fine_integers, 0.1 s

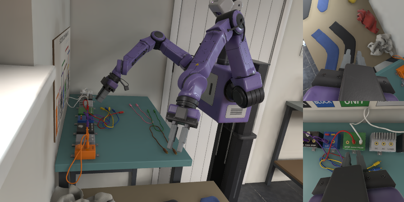R 612 -227 919, 55 7 -83, 15 -99 1, 21. L 466 445 993, 34 42 -84, 77 -64 -1, 20. Base. Camera 777 1058 1349, -32 -90 -31, -95 30 11
61233,-22675,91878,-29688,-2266,-9027,2094,46571,44527,99324,-25334,-11859,-7458,2033,0,0,0

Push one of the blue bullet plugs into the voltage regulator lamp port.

59090,-22726,93811,-29340,-6717,-5118,2094,46624,44537,99294,-25332,-11857,-7453,2033,2,1,1
